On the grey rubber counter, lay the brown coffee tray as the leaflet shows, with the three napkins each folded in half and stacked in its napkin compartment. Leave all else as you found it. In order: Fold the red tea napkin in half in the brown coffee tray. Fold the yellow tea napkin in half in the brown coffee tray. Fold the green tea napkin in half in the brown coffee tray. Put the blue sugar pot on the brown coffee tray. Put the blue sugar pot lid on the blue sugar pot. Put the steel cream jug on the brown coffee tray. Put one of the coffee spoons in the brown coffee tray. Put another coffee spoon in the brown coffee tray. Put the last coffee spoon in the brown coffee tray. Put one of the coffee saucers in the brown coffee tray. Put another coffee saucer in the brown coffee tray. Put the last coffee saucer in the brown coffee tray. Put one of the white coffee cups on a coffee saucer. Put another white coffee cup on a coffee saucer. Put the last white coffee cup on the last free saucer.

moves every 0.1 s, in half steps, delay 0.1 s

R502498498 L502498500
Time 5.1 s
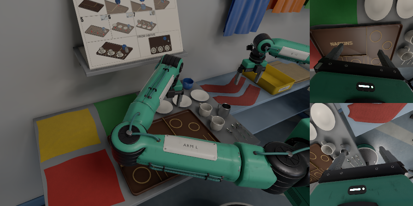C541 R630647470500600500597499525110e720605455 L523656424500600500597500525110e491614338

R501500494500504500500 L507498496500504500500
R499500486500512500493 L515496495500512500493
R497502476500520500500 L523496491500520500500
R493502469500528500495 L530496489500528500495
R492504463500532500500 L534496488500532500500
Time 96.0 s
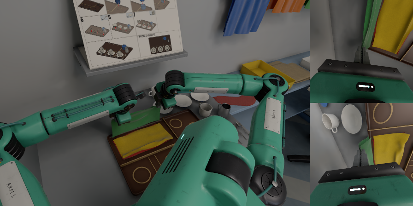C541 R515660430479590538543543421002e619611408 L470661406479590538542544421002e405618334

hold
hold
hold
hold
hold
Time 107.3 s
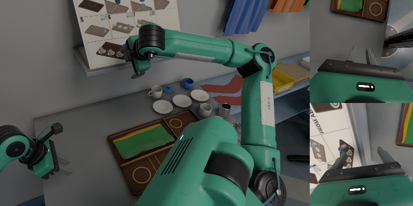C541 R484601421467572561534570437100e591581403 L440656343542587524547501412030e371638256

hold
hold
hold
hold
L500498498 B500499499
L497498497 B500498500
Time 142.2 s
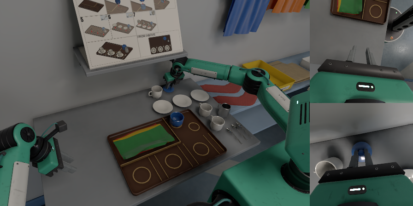C541 R535687505484594530588500547019e625627444 L443656345542588523547501412030e447632246

R504498499500500500497
R504496499500500500497
R504484499500500500497
R503470497500500500497
R504466491500500500497
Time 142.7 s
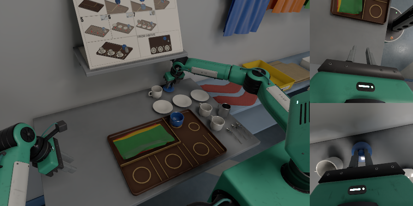C541 R535685505484594530588500547019e625626444 L443656345542588523547501412030e447632246

R510470481500500500497
R524480460500500500497
R533488437500500500497
R535494420e559476505
R528494414500500500497
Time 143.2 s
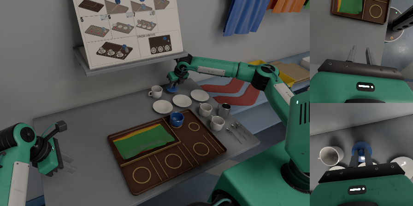C541 R540680495484594530588500547019e634621445 L443656345542588523547501412030e447632246

R518490414500500500497
R508488416
R502482420498500500497
R501476422498500500497
R499464424498500500497
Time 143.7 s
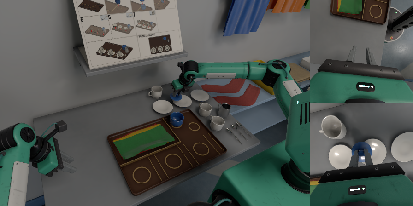C541 R543677473484594531588500547019e643615445 L443656345542588523547501412030e447631246

R498456425500500500497
R498462425
R498474425
R497486423498500500500e487480495
R497492421e482480494
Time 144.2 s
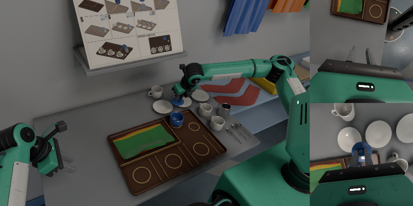C541 R542669454484594531588500547019e643609444 L443656345542588523547501412030e447631246

R498498418
R499498420
R500496434
R500498453
R501500475
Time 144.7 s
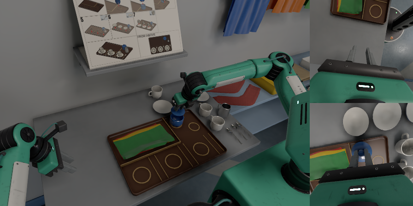C541 R541668435484594531588500547019e639605442 L443656345542588523547501412030e447631246

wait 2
R504498499
hold
R502504500
R502512500
R502516500
